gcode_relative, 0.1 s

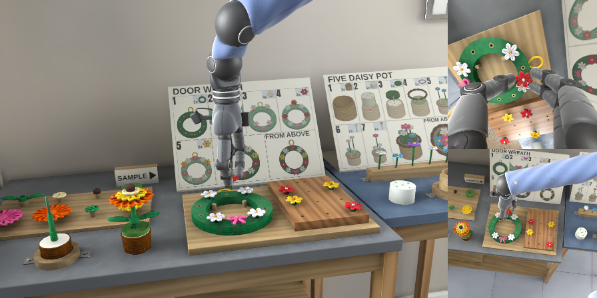R 722 195 88, 1 -1 -100, 78 -62 1, 28, tips 0 -26 176, 15 24 178, -15 26 177. Camera -99 582 442, 87 -40 -30, -43 -90 -5

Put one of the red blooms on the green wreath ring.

G91 G1 X1.3 Y2.2 Z-1.3 A0.0 B0.0 C0.1 S13.1
